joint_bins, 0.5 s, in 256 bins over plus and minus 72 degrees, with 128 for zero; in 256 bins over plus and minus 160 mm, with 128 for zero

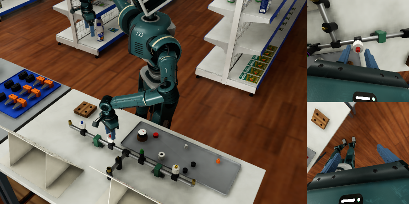R joints -11 113 36 129 -58 93 -131, 300 -296 1226, 0 0 -100, 0 -100 0, 110. L joints 91 68 -111 104 -94 71 -132, 422 354 971, 0 0 -100, 18 -98 0, 42. Torso joints 507. Base. Camera 721 1441 2127, -34 -68 -65, -90 44 1

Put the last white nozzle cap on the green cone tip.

128 128 128 128 128 128 128 255 131 155 131 151 123 136 152 107 128 128 128 128
